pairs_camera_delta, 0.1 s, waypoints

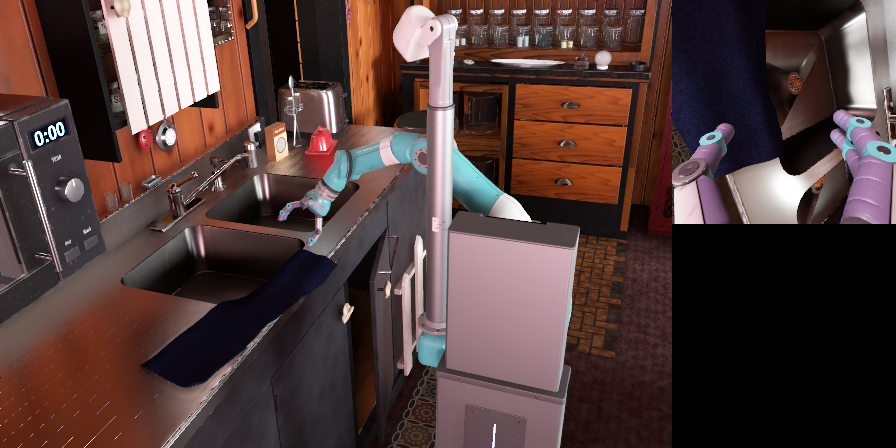R -106 14 1793, -59 72 35, -70 -68 22, 87, tips 0 -52 122, 10 49 123, -10 49 123. Camera 1839, -7 -89 -45

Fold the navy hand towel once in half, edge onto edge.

position x=+3 y=+1 z=+6 rotation rx=+8.0 ry=-7.9 rz=-6.5 grip=-8 thumb thumb_x=+0 thumb_y=+5 thumb_z=+0 index index_x=+0 index_y=-5 index_z=+0 middle middle_x=+0 middle_y=-5 middle_z=+0
